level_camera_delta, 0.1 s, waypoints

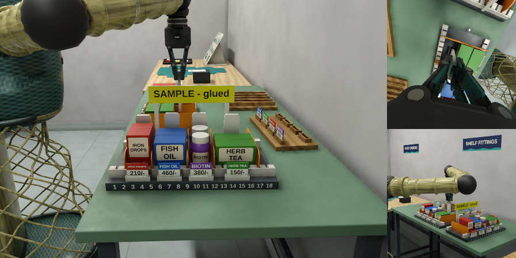R -49 181 1058, 1 100 0, -100 1 -3, 8. Base. Camera 384, 0 33 94, 100 1 0

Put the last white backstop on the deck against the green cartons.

R493540503501500501492
